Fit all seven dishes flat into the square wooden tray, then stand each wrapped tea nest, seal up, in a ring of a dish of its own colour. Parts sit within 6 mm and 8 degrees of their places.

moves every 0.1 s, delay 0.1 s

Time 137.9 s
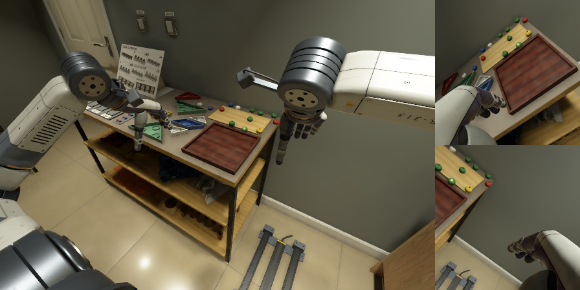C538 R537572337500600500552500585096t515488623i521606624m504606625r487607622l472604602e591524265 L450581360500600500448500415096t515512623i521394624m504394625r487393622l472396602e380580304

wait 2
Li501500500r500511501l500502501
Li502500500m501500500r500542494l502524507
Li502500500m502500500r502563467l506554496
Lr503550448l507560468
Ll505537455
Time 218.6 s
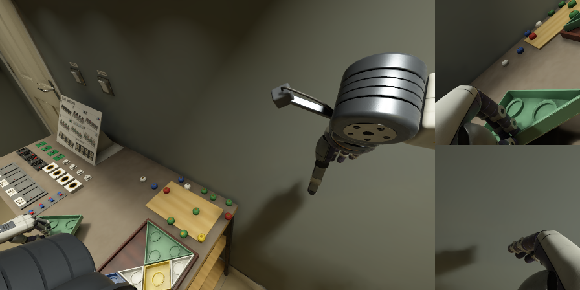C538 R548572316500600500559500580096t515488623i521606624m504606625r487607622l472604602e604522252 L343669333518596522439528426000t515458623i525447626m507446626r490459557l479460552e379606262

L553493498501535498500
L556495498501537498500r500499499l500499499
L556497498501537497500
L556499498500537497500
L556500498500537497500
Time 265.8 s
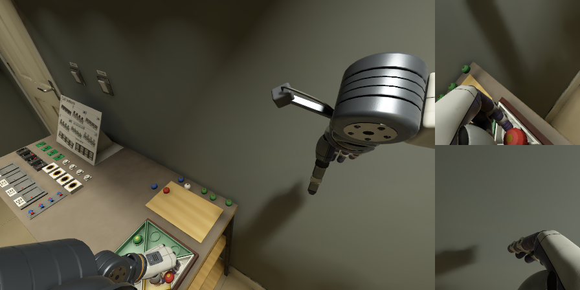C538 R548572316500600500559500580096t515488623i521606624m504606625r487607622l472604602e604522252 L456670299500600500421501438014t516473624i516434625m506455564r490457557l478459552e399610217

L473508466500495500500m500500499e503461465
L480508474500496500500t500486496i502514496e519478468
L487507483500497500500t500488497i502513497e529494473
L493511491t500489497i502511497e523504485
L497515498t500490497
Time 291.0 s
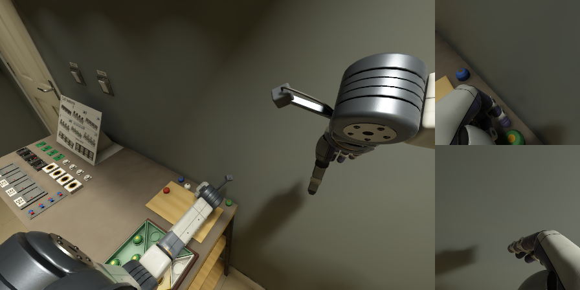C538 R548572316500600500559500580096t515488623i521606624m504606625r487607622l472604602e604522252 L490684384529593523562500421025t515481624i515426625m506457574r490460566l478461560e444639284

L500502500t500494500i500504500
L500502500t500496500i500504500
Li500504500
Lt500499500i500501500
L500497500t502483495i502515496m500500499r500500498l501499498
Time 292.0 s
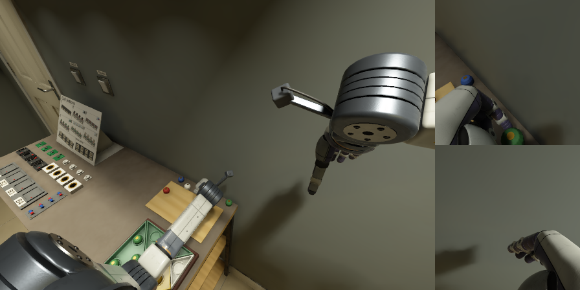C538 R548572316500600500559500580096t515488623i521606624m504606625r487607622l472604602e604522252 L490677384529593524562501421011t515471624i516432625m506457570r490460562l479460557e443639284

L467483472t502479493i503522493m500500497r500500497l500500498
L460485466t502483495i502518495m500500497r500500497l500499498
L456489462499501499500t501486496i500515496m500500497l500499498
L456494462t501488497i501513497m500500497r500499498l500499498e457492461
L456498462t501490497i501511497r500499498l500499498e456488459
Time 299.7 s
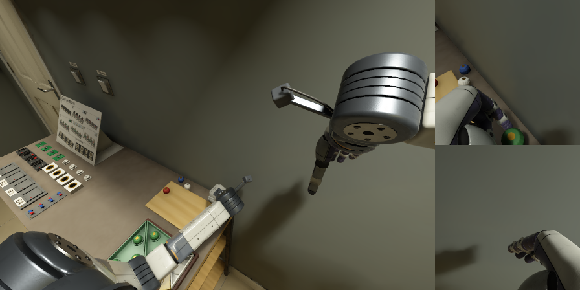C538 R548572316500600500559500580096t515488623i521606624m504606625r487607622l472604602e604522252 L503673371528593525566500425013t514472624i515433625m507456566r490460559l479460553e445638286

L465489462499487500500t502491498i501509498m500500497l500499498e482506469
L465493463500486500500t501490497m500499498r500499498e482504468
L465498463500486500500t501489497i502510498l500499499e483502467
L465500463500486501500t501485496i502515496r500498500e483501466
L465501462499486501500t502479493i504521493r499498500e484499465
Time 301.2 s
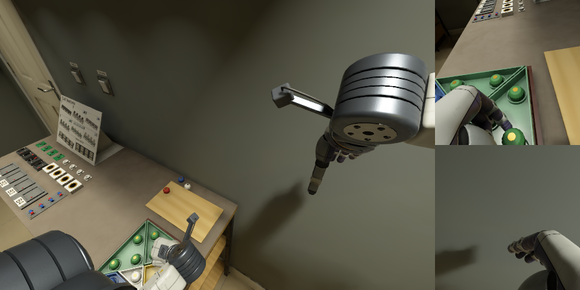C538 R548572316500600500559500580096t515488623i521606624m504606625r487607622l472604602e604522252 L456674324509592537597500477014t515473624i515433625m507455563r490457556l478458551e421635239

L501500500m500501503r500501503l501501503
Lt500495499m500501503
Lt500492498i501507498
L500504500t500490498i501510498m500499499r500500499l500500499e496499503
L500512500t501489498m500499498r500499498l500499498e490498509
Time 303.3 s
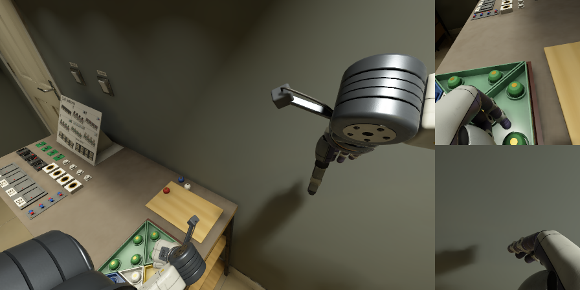C538 R548572316500600500559500580096t515488623i521606624m504606625r487607622l472604602e604522252 L456676324509593536597500477020t515477624i515428625m507456564r490458557l478459552e418634242

L487488544494518502500m500500506r500502504l501502503e476496540
L483490553493522503500m500501504l501501503e472492547
L482492557492523504500m500501503e472488549
L482494558492524505500r500500502l500500502e474484549
L483497557493524505500m499500502r500500502e477481548
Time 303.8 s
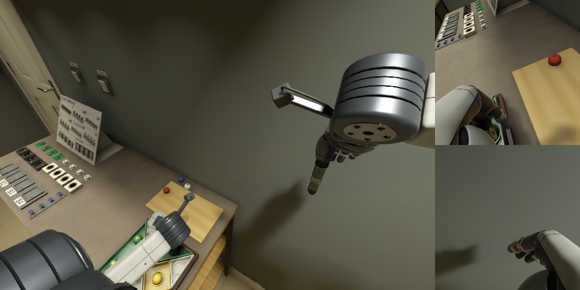C538 R548572316500600500559500580096t515488623i521606624m504606625r487607622l472604602e604522252 L450670344513596523586500449021t515478624i515428625m507457573r490460563l479461557e407631261

L483499557493524505500l500500502e480479546
L483501557494524506500r500499501e483478545
L483503557495523507500r500499501e488477544
L483507557496524507500
L484511555496523507500
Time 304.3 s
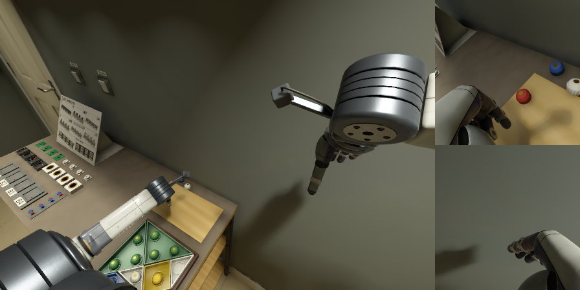C538 R548572316500600500559500580096t515488623i521606624m504606625r487607622l472604602e604522252 L442670373509599506558500419021t515478624i515428625m506457574r490460566l479461560e398621284

L487514546497519507500
L490514535498515505500
L494509519500509503500
hold
L500502499
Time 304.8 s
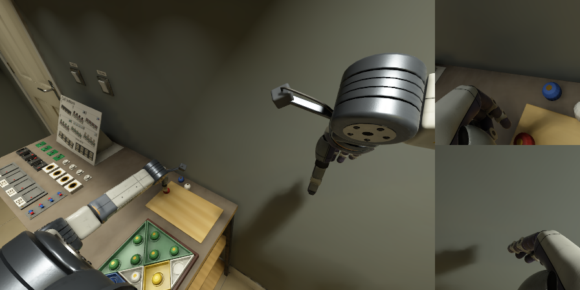C538 R548572316500600500559500580096t515488623i521606624m504606625r487607622l472604602e604522252 L435675393500600500531500405021t515478624i515428625m506457574r490460566l479461560e399615299

hold
hold
hold
hold
L501501500
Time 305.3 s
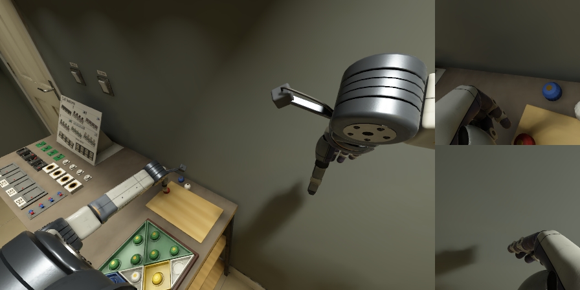C538 R548572316500600500559500580096t515488623i521606624m504606625r487607622l472604602e604522252 L435675393500600501531501405021t515478624i515428625m506457574r490460566l479461560e400615299

hold
hold
hold
L500509500499500500500t500503500i500498500
L500517500
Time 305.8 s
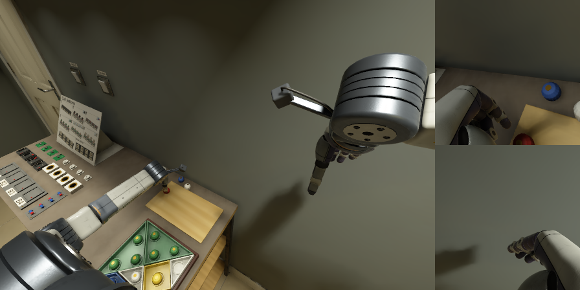C538 R548572316500600500559500580096t515488623i521606624m504606625r487607622l472604602e604522252 L435676393500600501531501405021t515479624i515428625m506457574r490460566l479461560e400615299

L500518499i500498500
L500513500
hold
L500502500
hold
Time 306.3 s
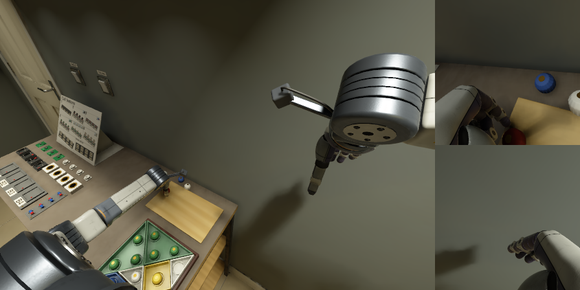C538 R548572316500600500559500580096t515488623i521606624m504606625r487607622l472604602e604522252 L435682393500600500531500405025t515481624i515425625m506457575r490460566l479461560e402617298

hold
L500500500
hold
L499499500
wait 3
L500501500t501494500i500505500
L500502500
Lt500495500i500505500
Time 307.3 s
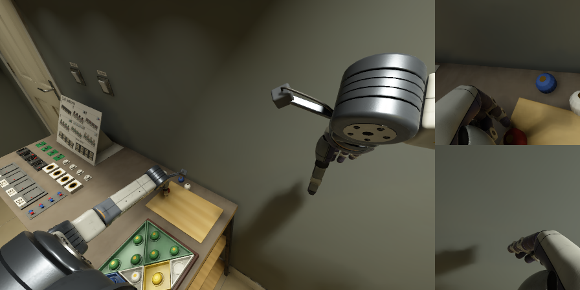C538 R548572316500600500559500580096t515488623i521606624m504606625r487607622l472604602e604522252 L435682393500600500531500405024t515480624i515426625m506457575r490460566l479461560e402617298

L500501500t500496500i500505500
L500498500t500496499i500505499m500500499
L500492500t501482495i502519495m500500497r500500498l500499498
L500482500t503468488i505532487r500500497l501500497
L500475498500501500500t504462483i506537482m501500497r500500497l501499497
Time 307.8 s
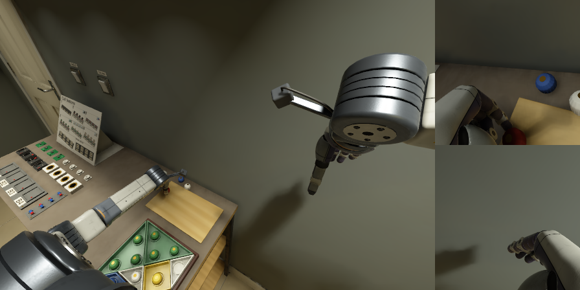C538 R548572316500600500559500580096t515488623i521606624m504606625r487607622l472604602e604522252 L435681393500600500531500405013t515473624i515433625m506457573r490460566l478461559e402617298

L500478487500507500500t504464485i506534484m501500497r500500497l501499497
L499486473500515500500t504467487i505532486m500500497r500500497
L498490458500524500500t504471489i504528488m500500497r500500497l500500498e455466477
L499490449500530500500t503477492i503522492m500500497r500500497l500500498
L500491445499532499500t503484496i503516496m500500497l500500498
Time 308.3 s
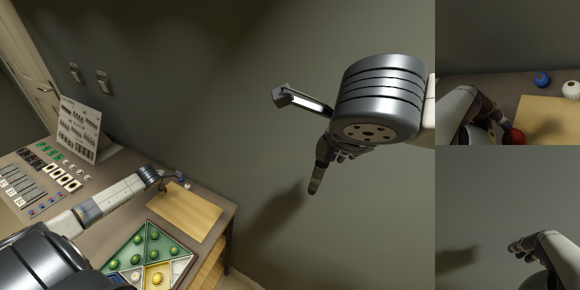C538 R548572316500600500559500580096t515488623i521606624m504606625r487607622l472604602e604522252 L435672383499600500513500401012t514472624i515434625m507457568r490460561l479460555e389608293

L501493444499532499500t502490498i502510498m500500497r500499497l500499498
L501496444499532499500t501493499i501507499m500500497l500499498e470451480
L501498443499533500500t500495499i500505499m500499498e477457480
L500499443499533500500t500496499i500504499m500499500r499499500e482459483
L500499445500532499500t500497499i500503499m500499502r500499502l500500502e486464484
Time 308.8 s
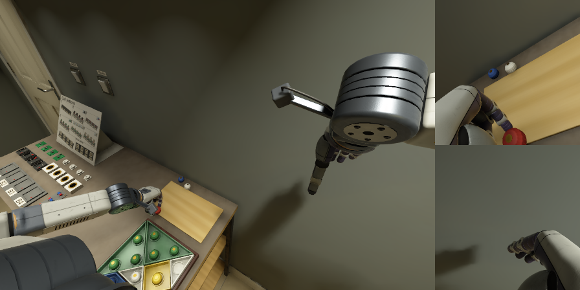C538 R548572316500600500559500580096t515488623i521606624m504606625r487607622l472604602e604522252 L435669355499600500458500409014t515473624i515433626m507456564r490459557l478459552e371584282

L499500452500528499500i501503499m500500504r500500503l500501503e491482477
L499500460500523500500t500493498i501507498e495502466
L499500466500520500500t501487497i502512497m500500501l501500500e499512462
L500501461499523500500t502479494i503520494m500500499r500499499e501515458
L500501454499528500500t503471490i504528490m500499498r500499498l500499498e504516455
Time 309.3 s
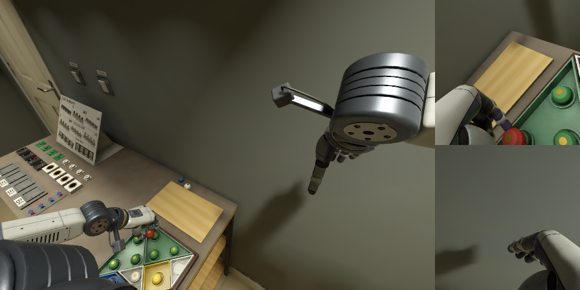C538 R548572316500600500559500580096t515488623i521606624m504606625r487607622l472604602e604522252 L434669332499600500423500437014t515473624i515433625m507456567r490459560l478460554e367578267

L500501447500531499500t503473490m500499497r500499497e507516453
L500501445500532499500t503475491i505525491l500499498e509514455
L500504443500533499500t502479493i504521493m500500498r499499498e511513459
L501505444500533500500t501484495i503517495e512511464
L500507446499532500500t501487497i501513496e512510469
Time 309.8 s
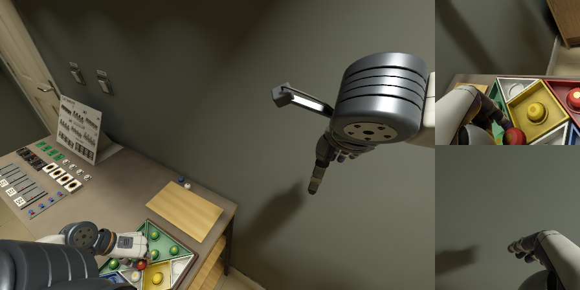C538 R548572316500600500559500580096t515488623i521606624m504606625r487607622l472604602e604522252 L434669307500600501401500483013t515472624i516433625m507455563r490457557l478458551e370585245

L500508451499529500500t501490497i501511497e512509474
L499508461499523500500t501491498i501509498e510508481
L499506472499516501500t501491498i501508498e507505488
L499508484499510501500t501487497i501512497e507509491
L499514493t501485496i501514496e511516491
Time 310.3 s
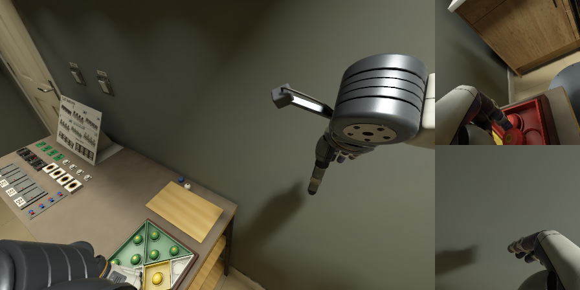C538 R548572316500600500559500580096t515488623i521606624m504606625r487607622l472604602e604522252 L434673285501600500404501527014t515473624i516433625m507455563r490457556l478458551e375589232

L500517499t501484496i502515496e514521491
L500515500t501485496i502514496e513518493
L500510500t501486497e509512495
Lt501487497i502513497
Lt501488497i502512497
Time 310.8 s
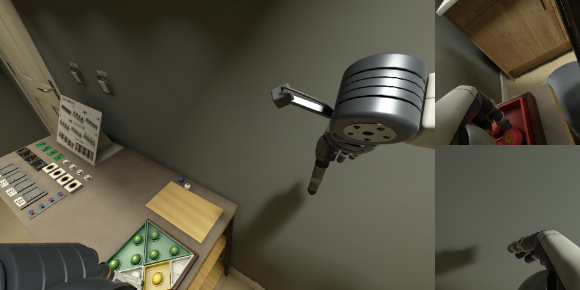C538 R548572316500600500559500580096t515488623i521606624m504606625r487607622l472604602e604522252 L434679283500600500405500531014t515473624i515433625m507455563r490457556l478458551e381597228

Lt501489497i502511497
Lt501491498i502509498
Lt501493499i501507499
L500501500t500498500i500502500e503503497
Lt500501500i499499500e506506494
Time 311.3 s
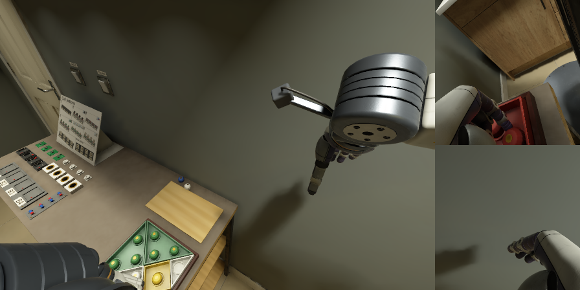C538 R548572316500600500559500580096t515488623i521606624m504606625r487607622l472604602e604522252 L434680283500600499405500531014t515473624i516433625m507455563r490457556l478458551e381597228

L500501499t500503500i500497500e508507492
Lt500504500i500496500e508506492
L500499499e509506492
L499497499m500501504r500502503l500502502e509506492
L500488499m500502507r500501503l500501503e509504489
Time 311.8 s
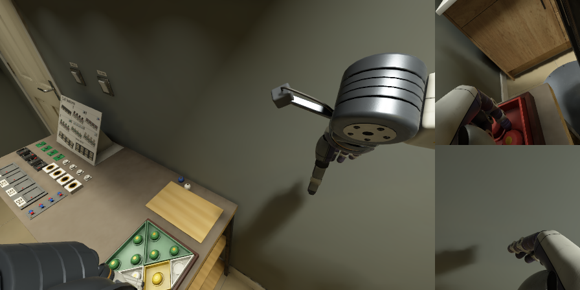C538 R548572316500600500559500580096t515488623i521606624m504606625r487607622l472604602e604522252 L434680283500600500405500531021t515477625i515429626m507455563r490457556l478458551e385601225

L500480502500499500500t500501500m500502507r500502507l501502506e511506488
L502481513499493500500m499500506e515514493
L503488528498485501500m499499504r500500504l500500503e513521505
L505492544496476501500m500500502r500500502l500500502e511526517
L506493553495470500500m500499502r500500502e510528525
